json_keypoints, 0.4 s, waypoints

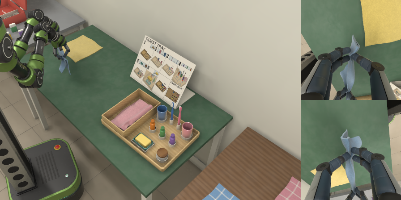R 378 256 178, 0 0 -100, -100 0 0, 1, tips 0 -9 142, 12 9 145, -12 10 145. L 377 425 178, 0 0 -100, 100 0 0, 0, tips 0 7 143, 12 -9 146, -12 -8 145. Base. Camera 213 -1306 1312, 31 62 -72, 89 -45 0
{"right": {"points": [377.7, 255.2, 298.2, 388.0, 255.6, 178.2, 367.1, 255.6, 178.2], "thumb": [0.0, -8.6, 142.4], "index": [11.5, 8.7, 144.7], "middle": [-11.5, 10.3, 145.0]}, "left": {"points": [376.9, 424.7, 298.4, 387.4, 425.0, 178.5, 367.4, 425.0, 178.4], "thumb": [0.0, 7.3, 142.9], "index": [11.5, -8.7, 145.5], "middle": [-11.5, -8.2, 145.3]}, "base": [0.0, 0.0, 0.000]}

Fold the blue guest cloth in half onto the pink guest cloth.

{"right": {"points": [377.3, 254.3, 298.5, 387.2, 254.8, 178.5, 367.2, 254.8, 178.6], "thumb": [0.0, 0.7, 138.1], "index": [11.5, 0.6, 141.5], "middle": [-11.5, 3.2, 142.4]}, "left": {"points": [376.5, 424.3, 298.9, 387.2, 424.6, 179.0, 367.0, 424.6, 178.9], "thumb": [0.0, -2.4, 138.7], "index": [11.5, 1.3, 141.4], "middle": [-11.5, 1.2, 141.3]}, "base": [28.4, -12.0, -0.233]}
